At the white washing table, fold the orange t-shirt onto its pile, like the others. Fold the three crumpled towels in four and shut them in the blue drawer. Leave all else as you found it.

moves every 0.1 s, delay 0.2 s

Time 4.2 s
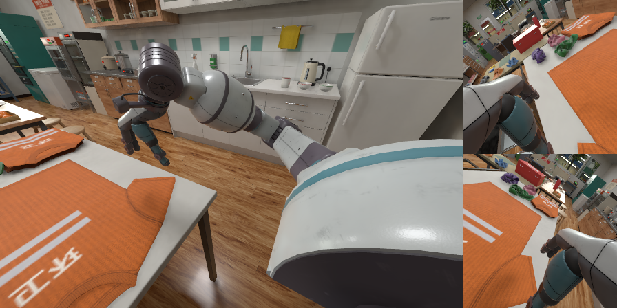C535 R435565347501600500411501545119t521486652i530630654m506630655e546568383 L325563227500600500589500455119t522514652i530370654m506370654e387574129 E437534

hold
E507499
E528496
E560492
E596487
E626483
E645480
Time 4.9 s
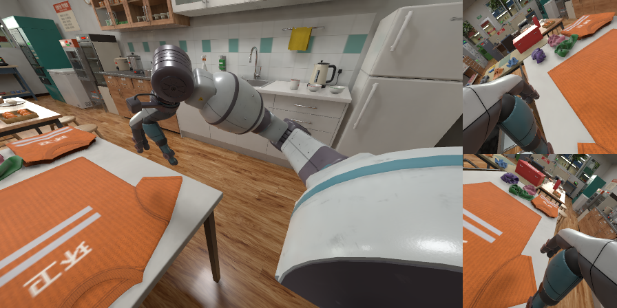C534 R445566352501600500415501553119t521486652i530630654m506630655e558568379 L325563241500600500585500448119t522514652i530370654m506370654e379575139 E442534

E651479
E643481
E622484
E590488
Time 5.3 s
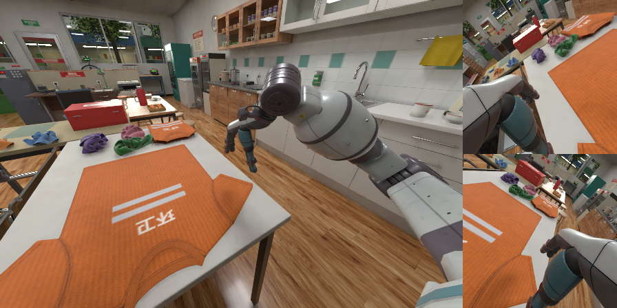C530 R516567361501600500454501589119t521486652i530630654m506630655e628570326 L357565329500600500546500411119t522514652i530370654m506370654e349576213 E473529

E553493
hold
hold
hold
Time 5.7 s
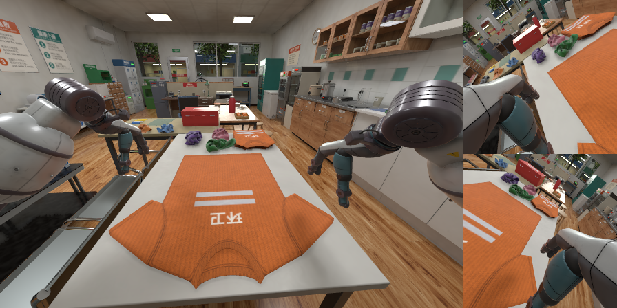C526 R571569341500600499496501600119t521486652i530630654m506630655e657571262 L413566379500600500504500400119t522514652i530370654m506370654e357578278 E498526

hold
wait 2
E504499
E519498
E545496
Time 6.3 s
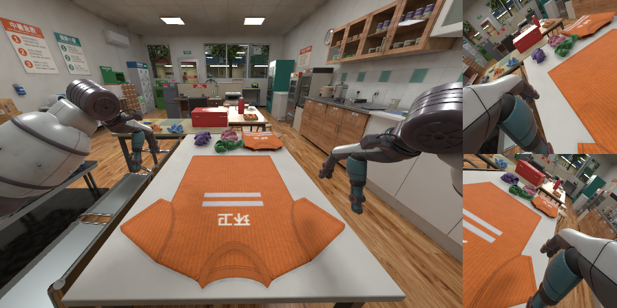C526 R575569338500600499500501600119t521486652i530630654m506630655e658571257 L417566382500600500501500400119t522514652i530370654m506370654e359578282 E500526

E578494
E611492
E637491
E655489
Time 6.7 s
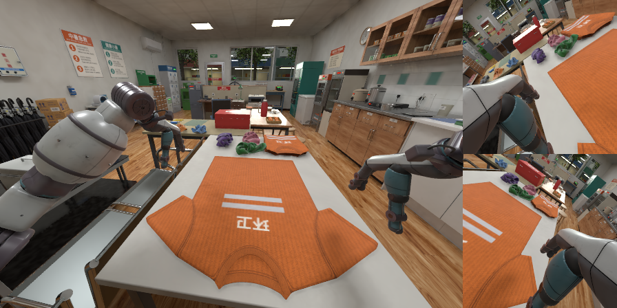C525 R594569322500600499519501598119t521486652i530630654m506630655e660571226 L448566394500600500482500402119t522514652i530370654m506370654e372578308 E511525

E663489
E660489
E647490
E625491
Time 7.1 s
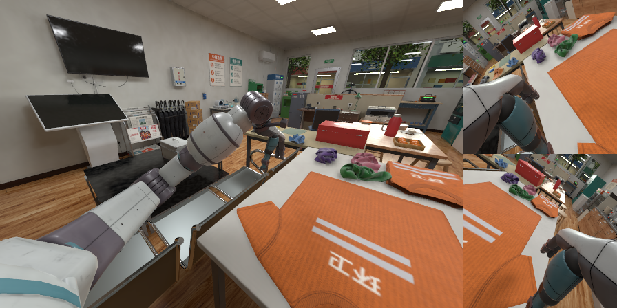C523 R631570248500600499572501569119t521486652i530630654m506630655e629572132 L555567392500600500428500431119t522514652i530370654m506370654e442579367 E547522

E594493
E559495
hold
hold
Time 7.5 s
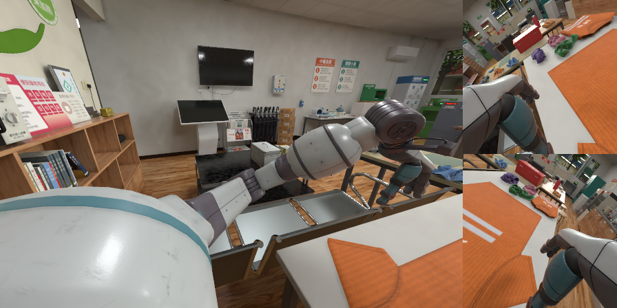C521 R625571181500600500597501525119t521486652i530630654m506630655e566573080 L628568344500600500403500475119t522514652i530370654m506370654e517580376 E576520

hold
hold
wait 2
E499500
E491500
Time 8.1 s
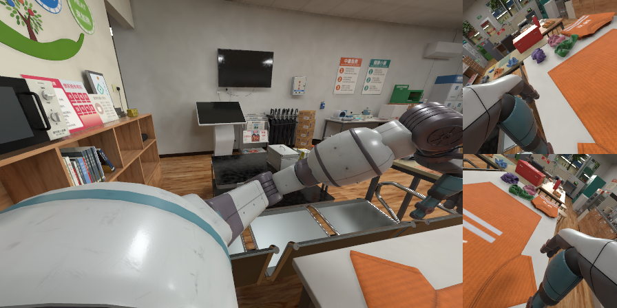C520 R621571173500600500598501518119t521486652i530630654m506630655e556573076 L636568335500600500402500481119t522514652i530370654m506370654e527580375 E580520

E475500
E453500
E428500
E404500
E381500
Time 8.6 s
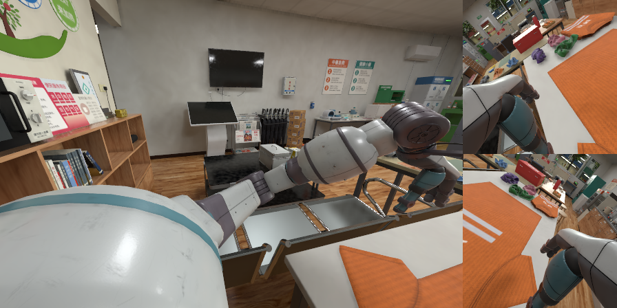C520 R625571182500600500597501526119t521486652i530630654m506630655e567573081 L627568345500600500403500474119t522514652i530370654m506370654e516580376 E575520

E360500
E342500
E327500
E316501
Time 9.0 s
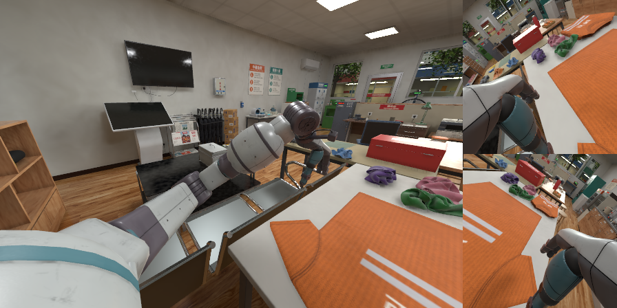C520 R632571240500600499577501564119t521486652i530630654m506630655e623573124 L565568388500600500424500435119t522514652i530370654m506370654e451580370 E550520

E310501
E307500
E309500
E314500
